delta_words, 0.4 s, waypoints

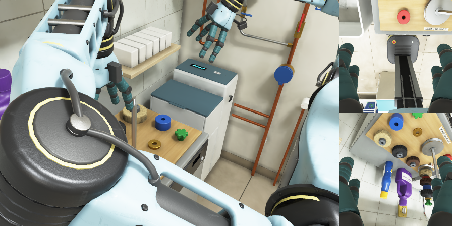R 120 347 874, -48 88 -3, 24 10 -97, 112, tips 19 -66 131, 19 66 131, -19 66 131, -19 -66 131. L -108 343 469, 0 100 0, 52 0 86, 112, tips 19 66 131, 19 -66 131, -19 -66 131, -19 66 131. Base. Camera 678, 4 57 82, 100 -7 0

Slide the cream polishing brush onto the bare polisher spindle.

R left 7 down 50 away 90 tipaway 27 ccw 31 tipleft 14t500500500i500500500 L right 0 B500500500
